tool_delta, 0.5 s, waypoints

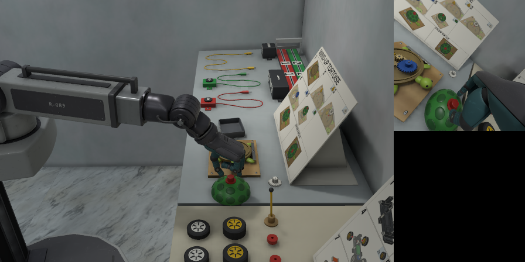R 60 673 895, 0 100 1, 100 0 -6, 15, tips 15 23 122, 15 73 123, 7 34 83, -9 30 76, -18 32 68. Base. Camera 744, -2 51 86, 100 5 0

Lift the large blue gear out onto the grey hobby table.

R592503469500499500492t500506500i500492499m499502503r500501501l500501502
